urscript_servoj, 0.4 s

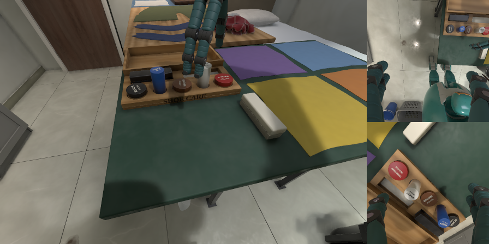R joints 92 51 -84 97 93 -78 -75, 466 -129 925, 1 0 -100, -77 64 -1, 126, tips 0 -75 145, 12 74 146, -12 74 147. L joints 114 63 -60 92 -63 116 -26, 400 182 1254, 0 0 -100, 0 -100 0, 126, tips 0 75 145, 12 -74 147, -12 -74 147. Torso joints 487. Base. Head -12 48. Camera 185 -16 1042, 65 -14 -74, -21 -98 0
servoj([1.5991, 0.8868, -1.4703, 1.7014, 1.6202, -1.3544, -1.3087]) # right
rq_move(0) # right
set_thumb([0.000, -0.075, 0.145]) # right
set_index([0.012, 0.074, 0.146]) # right
set_middle([-0.012, 0.074, 0.147]) # right
servoj([1.9817, 1.0990, -1.0471, 1.6072, -1.0925, 2.0181, -0.4606]) # left
rq_move(0) # left
set_thumb([0.000, 0.075, 0.145]) # left
set_index([0.012, -0.074, 0.147]) # left
set_middle([-0.012, -0.074, 0.147]) # left
set_torso([0.487])
set_base([0.000, 0.000, 0.0000])
set_head([-0.2094, 0.8388])

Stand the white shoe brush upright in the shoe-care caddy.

servoj([1.5611, 1.0330, -1.4617, 1.8783, 1.6023, -1.3439, -1.5416]) # right
servoj([1.9827, 1.0985, -1.0471, 1.6074, -1.0925, 2.0187, -0.4598]) # left
